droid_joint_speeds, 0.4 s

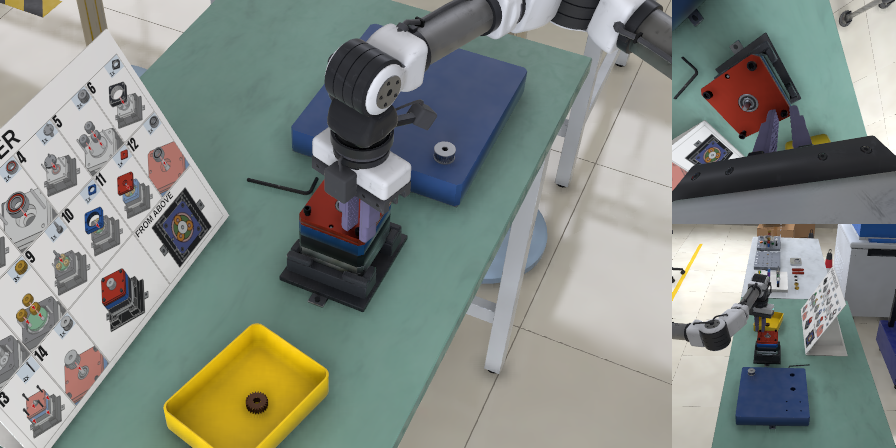R joints 17 97 -82 99 99 -96 0, 668 278 118, 0 1 -100, -99 12 0, 18. Torso joints 614. Camera 203 979 1024, 39 -55 -73, -81 -59 1

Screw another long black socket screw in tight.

[0.00, -0.08, 0.07, 0.01, -0.07, -0.07, -2.03, 0.84, 0.001]
